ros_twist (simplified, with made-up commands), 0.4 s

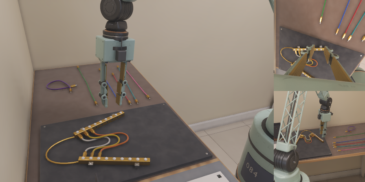R 579 -351 93, 11 9 -99, -98 -16 -12, 46. Base. Camera 751 384 547, -31 -82 -48, -94 34 2

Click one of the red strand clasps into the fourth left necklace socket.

twist: {linear: {x: -0.169, y: -0.149, z: 0.002}, angular: {x: -0.23, y: 0.16, z: -0.36}}
gripper: {position: 0.046}
cmd_vel: {linear: {x: 0.000, y: 0.000}, angular: {z: 0.000}}
